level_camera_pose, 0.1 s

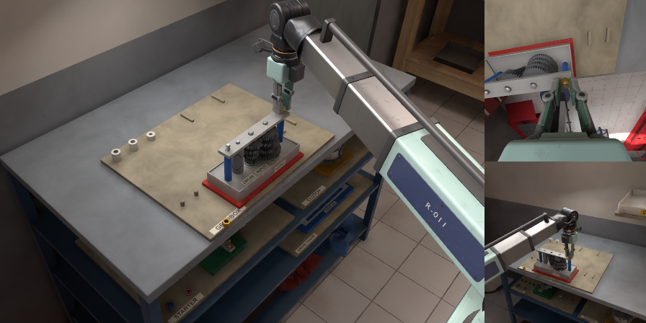R 105 664 962, 0 100 0, 74 0 67, 17. Base. Camera 826, 1 66 75, 100 -1 0
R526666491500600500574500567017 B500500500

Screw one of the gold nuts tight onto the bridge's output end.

R526666491500600500574500567031
